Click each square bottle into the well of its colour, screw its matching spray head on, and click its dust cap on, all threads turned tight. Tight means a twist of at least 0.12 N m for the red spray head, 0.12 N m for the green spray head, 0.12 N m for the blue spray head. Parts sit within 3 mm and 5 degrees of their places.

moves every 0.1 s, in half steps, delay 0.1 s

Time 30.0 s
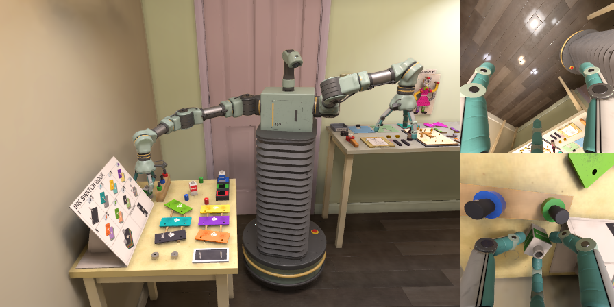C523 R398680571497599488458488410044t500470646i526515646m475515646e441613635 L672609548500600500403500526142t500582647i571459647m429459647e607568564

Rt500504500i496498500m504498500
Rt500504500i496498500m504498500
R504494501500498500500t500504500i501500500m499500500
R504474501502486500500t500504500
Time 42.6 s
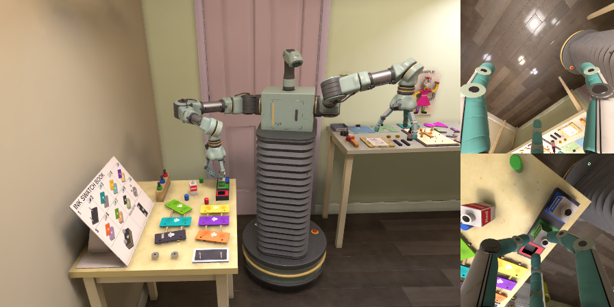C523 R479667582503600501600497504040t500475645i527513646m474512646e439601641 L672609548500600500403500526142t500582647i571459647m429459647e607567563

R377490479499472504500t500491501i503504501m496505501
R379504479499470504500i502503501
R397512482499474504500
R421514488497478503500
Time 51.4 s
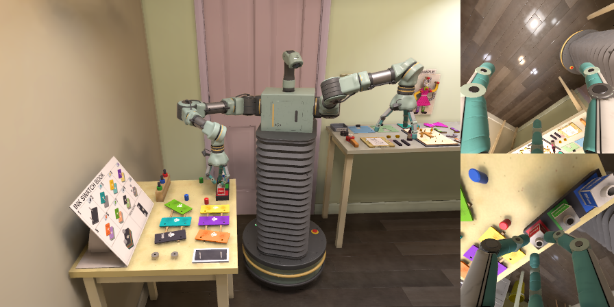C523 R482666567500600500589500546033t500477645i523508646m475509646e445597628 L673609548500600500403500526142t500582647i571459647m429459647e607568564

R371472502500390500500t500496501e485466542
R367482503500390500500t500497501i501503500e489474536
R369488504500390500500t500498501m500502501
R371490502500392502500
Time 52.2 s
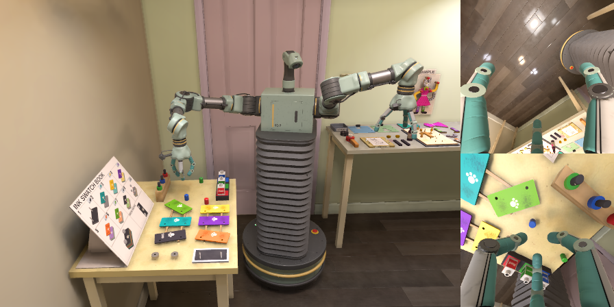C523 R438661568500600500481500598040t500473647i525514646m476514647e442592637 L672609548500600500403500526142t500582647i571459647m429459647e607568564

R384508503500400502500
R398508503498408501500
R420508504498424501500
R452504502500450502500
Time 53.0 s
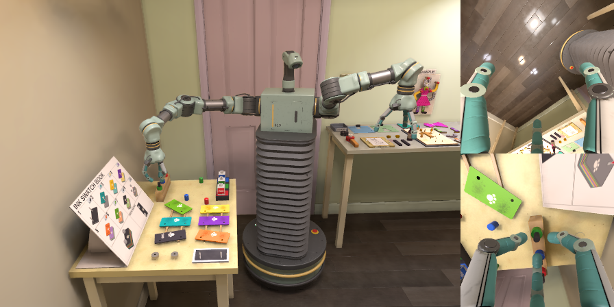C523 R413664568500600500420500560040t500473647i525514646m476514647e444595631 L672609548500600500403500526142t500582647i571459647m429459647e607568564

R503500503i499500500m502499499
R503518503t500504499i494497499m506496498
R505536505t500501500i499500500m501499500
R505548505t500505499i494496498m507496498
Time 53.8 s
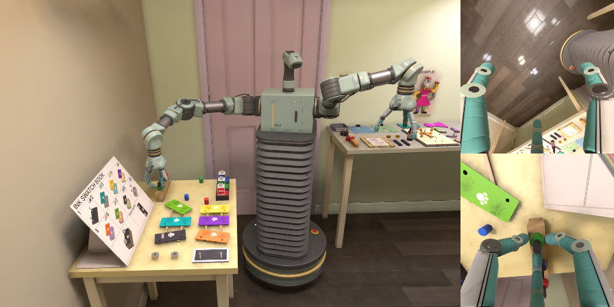C523 R413674568500600500420500560034t500474647i522513647m479512646e443601631 L672609548500600500403500526142t500582647i571459647m429459647e607568564

hold
hold
hold
Rt500505500i495497500m505497500
R501498502
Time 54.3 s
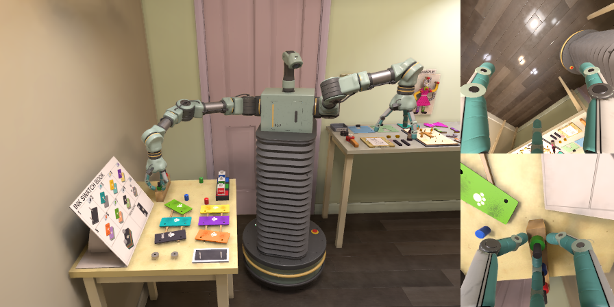C523 R414675568500600500420500560036t500474647i522513647m478513647e443601631 L672609548500600500403500526142t500582647i571459647m429459647e607568564

Rt500505500i495497500
Rt500505500i495497500m505497500
Rt500505500i495497500m505497500
R503490503t500501500i497498500m502499500
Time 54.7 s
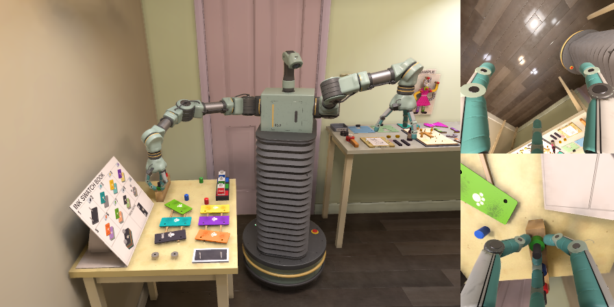C523 R413675568500600500420500560023t500480647i517510647m483510647e443601631 L672609548500600500403500526142t500582647i571459647m429459647e607568564

R503470503t500507496i490494494m510494494
R503442503500496500500t500515492i481489487m519489488
R503406503500474500500t500521489i474485482m525486483
R510386502500448500500i476487484
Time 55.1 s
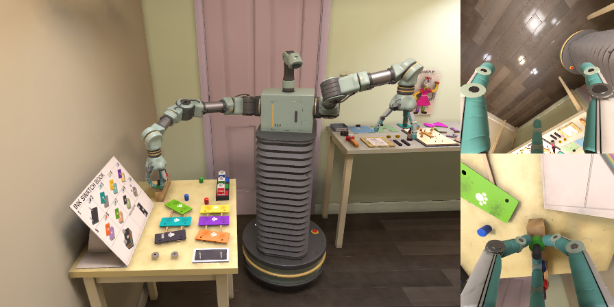C523 R413670568500600500419500559019t500481646i515508646m485509646e443597632 L672609548500600500403500526142t500582647i571459647m429459647e607568564

R537394509500420500500
R570420516500402500500t500519490
R603458526500392500500
R623484529500388500500
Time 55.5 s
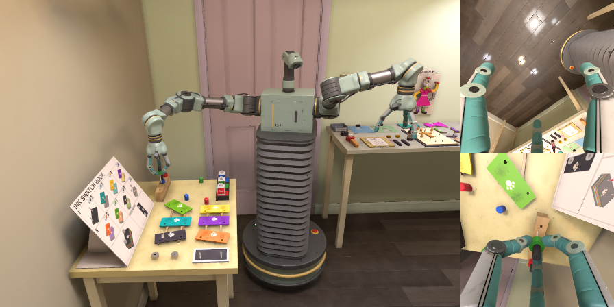C523 R420653569500600500401500516019t500482646i515508646m485509646e442588639 L672609548500600500403500526142t500582647i571459647m429459647e607568564

R634500532500388500500
R637504531500388500500e495482528
R639506531502388499500e499486512
R639508531502388499500e502488500
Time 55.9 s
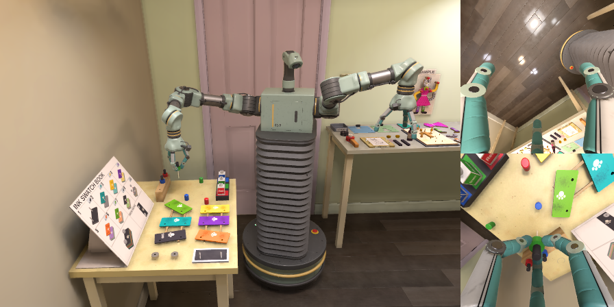C523 R442653574499600499413499451019t500482646i515508646m485509646e441585646 L672609548500600500403500526142t500582647i571459647m429459647e607568564

R639510531502390499500e504492493
R639508531500390498500e509490482
R639508531500390498500e513484472
R632506532500392498500
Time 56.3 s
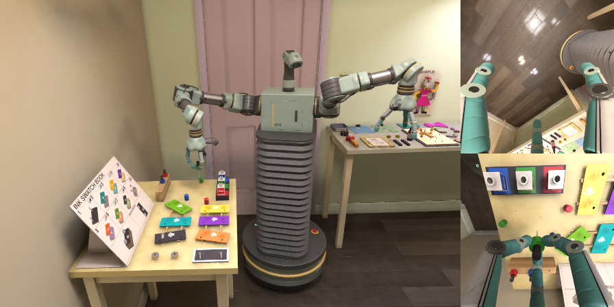C523 R466655579499600500462500408019t500482646i515508646m485509646e442583644 L672609548500600500403500526142t500582647i571459647m429459647e607568564

R603504526500414498500m523485484
R570500518500440498500
R548500512500458498500e519476476
R537500509500468500500e537432476
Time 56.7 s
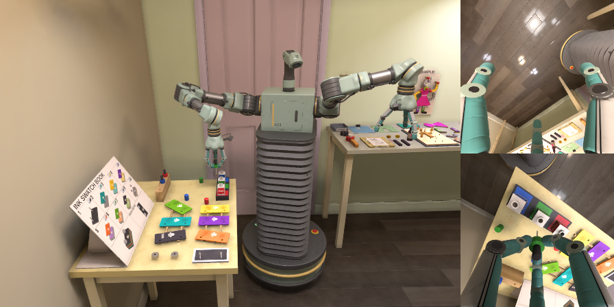C523 R483656583500600500510500400019t500482646i515508646m485508646e444581639 L672609548500600500403500526142t500582647i571459647m429459647e607568564

R525498508500478500500e538426481
Re528448489
hold
hold
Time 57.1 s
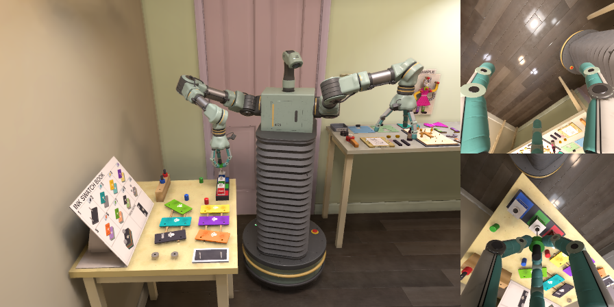C523 R487657584500600500522500402019t500482646i515508646m485508646e449571637 L672609548500600500403500526142t500582647i571459647m429459647e607568564

hold
hold
hold
R500508500
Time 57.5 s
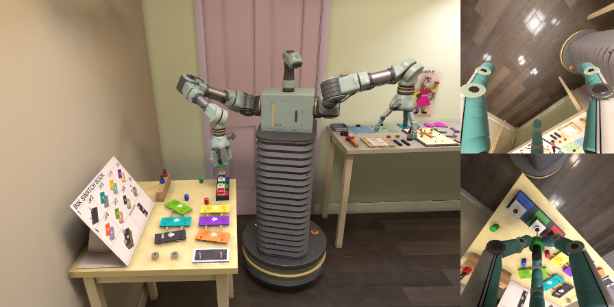C523 R486657584500600500522500402019t500482646i515509646m485508646e449571638 L672609548500600500403500526142t500582647i571459647m429459647e607568564

R500522500e493526488
R500544500e486550484
R500560500e480568480
R501562502e484562481
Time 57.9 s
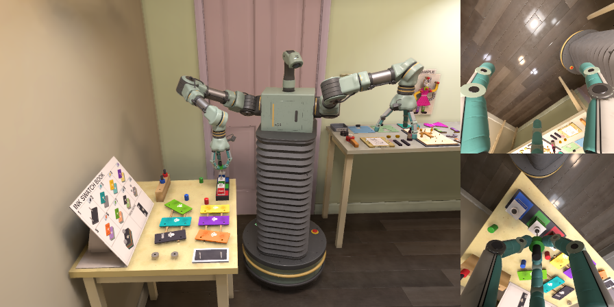C523 R486661584500600500522500402019t500482646i515509646m485508646e447577636 L672609548500600500403500526142t500582647i571459647m429459647e607568564

R501554502
R503540503
R503528503
R501518502
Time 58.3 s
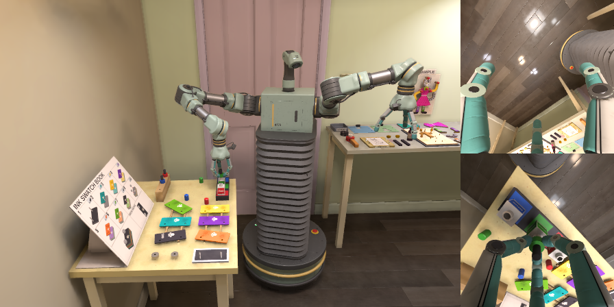C523 R486671584500600500522500402019t500482646i515509646m485508646e445584633 L672609548500600500403500526142t500582647i571459647m429459647e607568564

R501510502500508500500
R500504502500548500500
R501504502500594500500e492532500
R501504502500628500500
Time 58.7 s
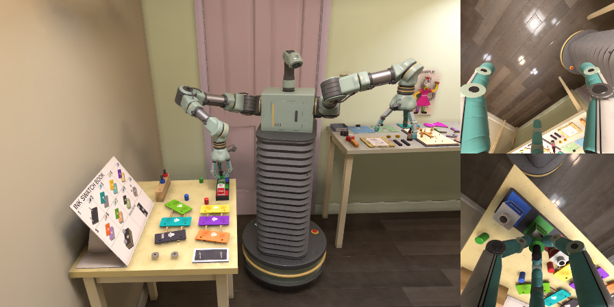C523 R486672584500600500508500400019t500482646i515508646m485508646e445586633 L672609548500600500403500526142t500582647i571459647m429459647e607568564

R500504502500642500500
R500504502500646500500
R501504502500646500500
R501504502500646500500
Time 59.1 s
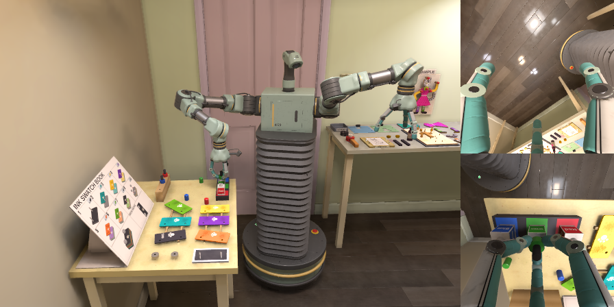C523 R486673584500600500433500426019t500482646i515508646m485508646e443591634 L672609548500600500403500526142t500582647i571459647m429459647e607568564

R501504502500646500500
R501504502500648500500
R501504502500648500500
R501504502500648500500
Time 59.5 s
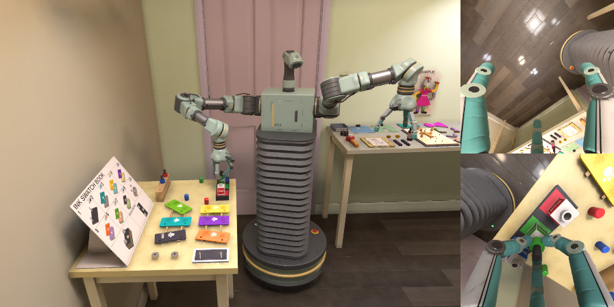C523 R486673584500600500400500503019t500482646i514509646m485509646e442595635 L672609548500600500403500526142t500582647i571459647m429459647e607568564

R501504502500646500500
R501504502500646500500
R502504500500646500500e499520498
R502504500500648500500
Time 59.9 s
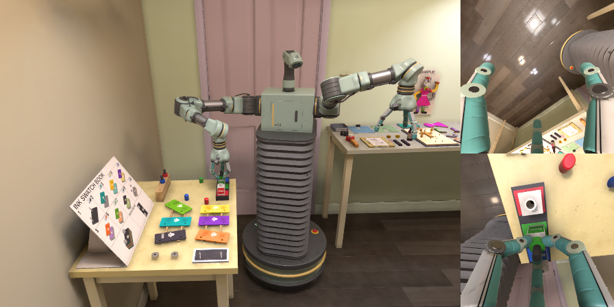C523 R486673584500600500437500578019t500482646i515509646m485509646e441599636 L672609548500600500403500526142t500582647i571459647m429459647e607568564

R502504500500648500500
R502504500500646500500
R502504500500646500500
R502504500500646500500
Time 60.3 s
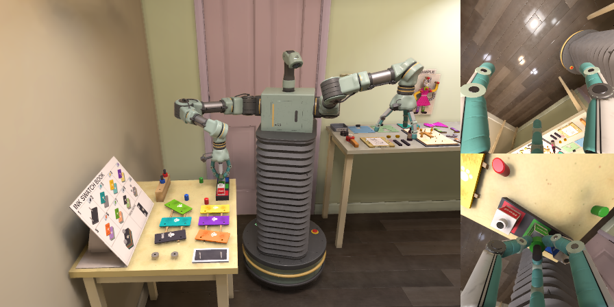C523 R486673584500600500518500598019t500482646i515509646m485509646e441603637 L672609548500600500403500526142t500582647i571459647m429459647e607568564

R502504500500648500500
R502504500500646500500
R502504500500646500500e501522496
R502504500500646500500
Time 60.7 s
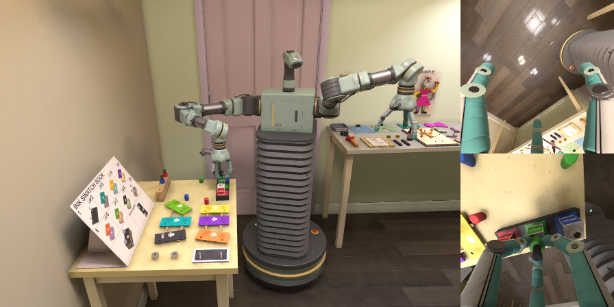C523 R486673584500600499586500551019t500482646i515508646m486509645e440607637 L672609548500600500403500526142t500582647i571459647m429459647e607568564

R502504500500648500500t500519490i476488485m522485485
R502504500500648500500
R502504500500646498500
R502504500500646498500
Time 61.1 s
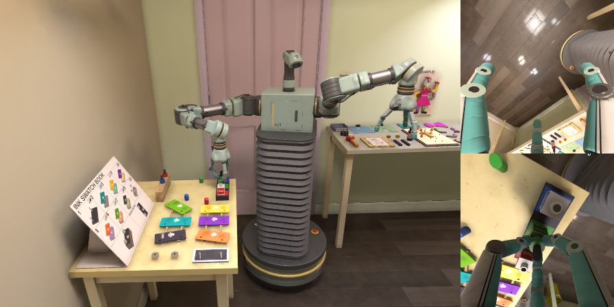C523 R486673584500600499594500467019t500482646i515508646m485509645e440611637 L672609548500600500403500526142t500582647i571459647m429459647e607568564

R502504500500642500500
R502504500500616500500e503522497
R502502500500586500500e502528499
R502502500500564500500e507556498
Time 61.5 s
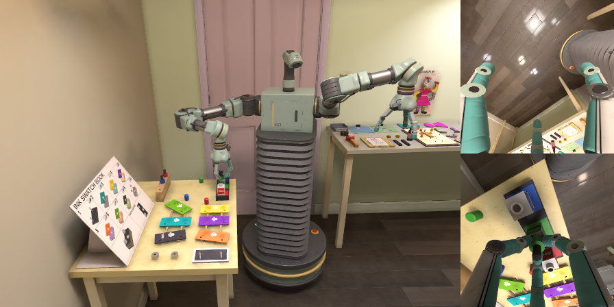C523 R486673584500600500545500411019t500482646i515508646m485509645e441615637 L672609548500600500403500526142t500582647i571459647m429459647e607568564

R502504500500556500500e516592496
R502504500500554500500e522604493
R502504500500546500500e522586493
hold
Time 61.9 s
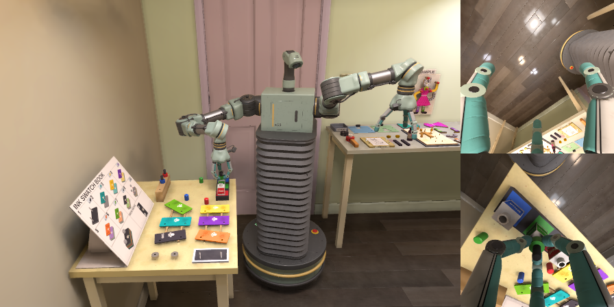C523 R486673584500600500513500401019t500482646i515508646m485508645e443630637 L672609548500600500403500526142t500582647i571459647m429459647e607568564

hold
hold
R501502502
hold
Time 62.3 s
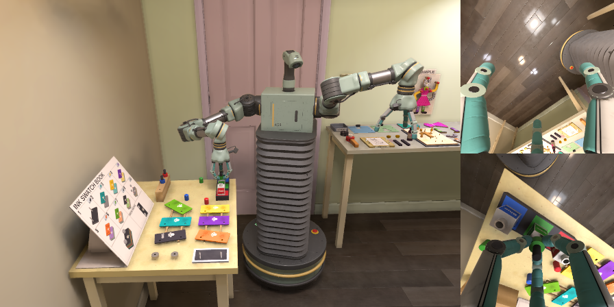C523 R486673584499600500505500400019t500482646i515508646m485509646e444632637 L672609548500600500403500526142t500582647i571459647m429459647e607568564

Rt500510495i487494494m512492494
R502500500t500499500i499500500m501500500
R502496500t500498500i501501500m499501500
R501490502t500498500i502501500m498501500
R501486502500474498500t500497500i503502500m497501500
R501488502500430500500
R501492502500388500500
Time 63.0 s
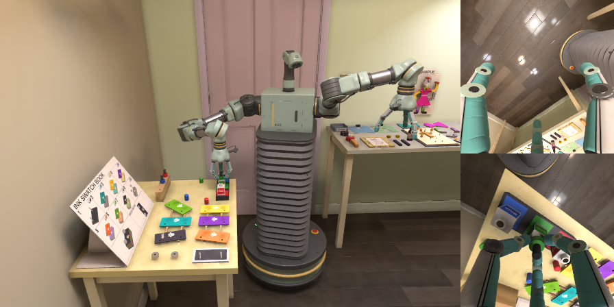C523 R486672584500600500512500401026t500478646i518510646m482510646e443630636 L672609548500600500403500526142t500582647i571459647m429459647e607568564

R501496502500364500500i502501500m498501500
R501496502500356500500t500499500i502501500
R501496502500356500500m498502500
R501496502500356500500i501501500
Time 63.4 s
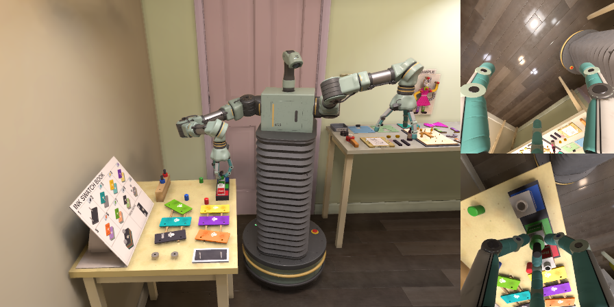C523 R486672584500600500579500438030t500477646i520511646m480511646e442624637 L672609548500600500403500526142t500582647i571459647m429459647e607568564

R501498502500356500500
R501498502500354500500
R501498502500354500500
R502496500500354500500
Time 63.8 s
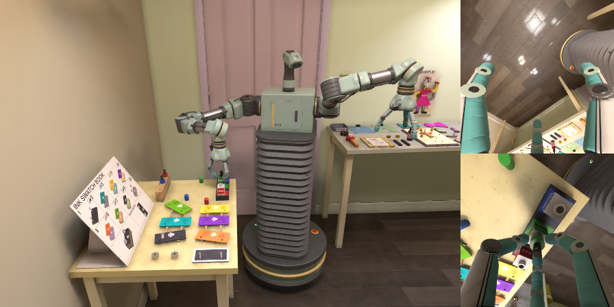C523 R486672584500600500598500520032t500476646i521512646m479512646e441618637 L672609548500600500403500526142t500582647i571459647m429459647e607568564

R502496500500356500500
R502496500500356500500
R501498502500356500500
R501498502500354500500
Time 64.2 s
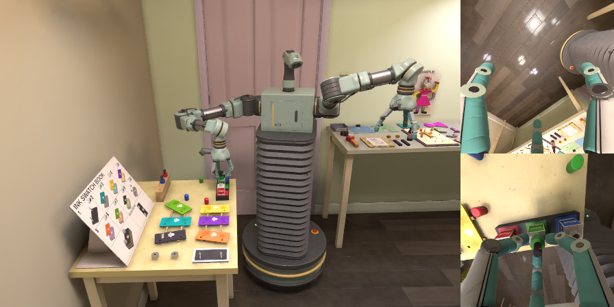C523 R487672584500600500549500587032t500476646i521512646m479512646e440614637 L672609548500600500403500526142t500582647i571459647m429459647e607568564

R501498502500354500500
R501496502500354500500
R501496502500356500500
R502496500500356500500
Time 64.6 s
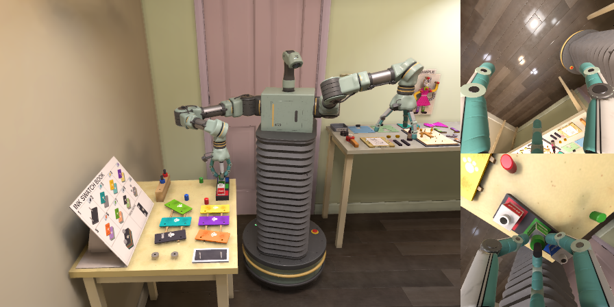C523 R486672584500600500466500594032t500476646i521512646m479512646e440609637 L672609548500600500403500526142t500582647i571459647m429459647e607568564

R502498500500356500500
R501498502500354500500
R501498502500354500500
R501496502500354500500
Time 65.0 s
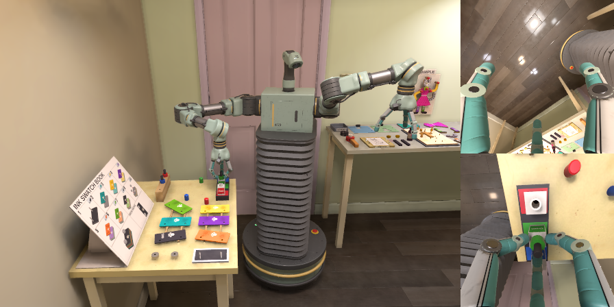C523 R487672584500600500406500535032t500476646i521512646m479512646e441605636 L672609548500600500403500526142t500582647i571459647m429459647e607568564

R501496502500356500500
R502496500500380498500
R500498500500426500500
hold
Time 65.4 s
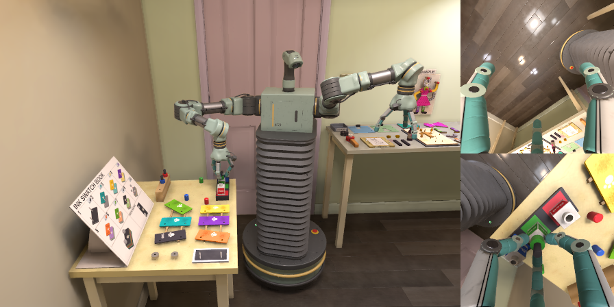C523 R487672584500600500409500459032t500476646i521512646m479512646e441602636 L672609548500600500403500526142t500582647i571459647m429459647e607568564

hold
hold
hold
Rt500504500i496498500m503498500
R501498502
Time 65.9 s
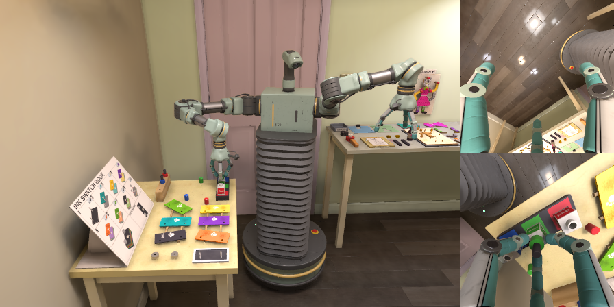C523 R486672584500600500412500452032t500476646i521512646m479512646e441602636 L672609548500600500403500526142t500582647i571459647m429459647e607568564

R501500502
R501502502t500504500i496498500m503498500
R501504502t500499500i496498500m503498500
R501504502500508500500i496498500m503498500
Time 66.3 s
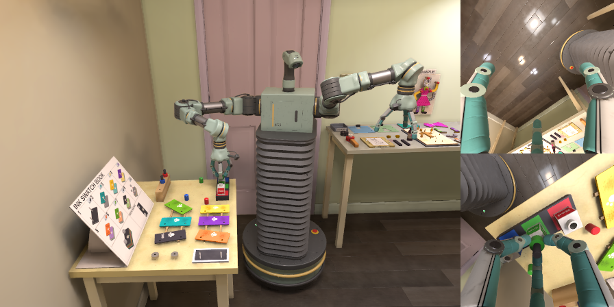C523 R486672584500600500412500452024t500480646i517510647m482510646e441602636 L672609548500600500403500526142t500582647i571459647m429459647e607568564

R501504502500546500500t500504499i495497498m505497498
R501502502500588500500t500513495i486492491m514492492
R501500502500622500500t500519491i477487485m522487486
R501498502500634500500t500519490i476487484m523486485
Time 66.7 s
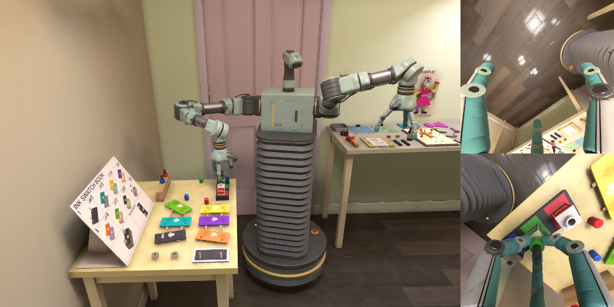C523 R486673584500600500402500481020t500482646i515508646m484510646e441605636 L672609548500600500403500526142t500582647i571459647m429459647e607568564

R501498502500638500500
R501498502500638500500
R501498502500638500500
R501498502500638500500
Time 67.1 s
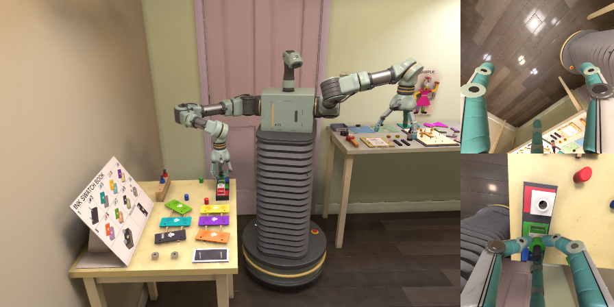C523 R486673584500600500419500558019t500482645i515508646m485510645e440609637 L672609548500600500403500526142t500582647i571459647m429459647e607568564

R503498503500638500500
R503498503500638500500
R503498503500638502500
R503496503500638500500
